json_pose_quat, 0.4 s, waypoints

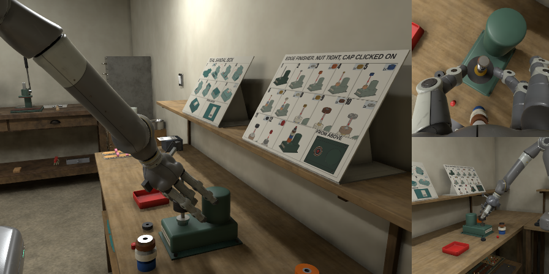R 574 170 146, 52 24 -82, 42 -91 0, 51, tips 0 -38 176, 30 104 172, 0 36 178, -30 102 174. Camera 264 -660 543, 42 88 -23, 90 -43 0
{"arm": {"position": [0.574, 0.170, 0.146], "rotation": [0.064, -0.932, -0.206, -0.292], "gripper": 0.051, "thumb": [0.000, -0.038, 0.176], "index": [0.030, 0.104, 0.172], "middle": [0.000, 0.036, 0.178], "ring": [-0.030, 0.102, 0.174]}}

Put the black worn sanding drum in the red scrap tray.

{"arm": {"position": [0.575, 0.171, 0.217], "rotation": [0.064, -0.932, -0.205, -0.292], "gripper": 0.036, "thumb": [0.000, -0.027, 0.174], "index": [0.030, 0.100, 0.174], "middle": [0.000, 0.017, 0.173], "ring": [-0.030, 0.099, 0.175]}}
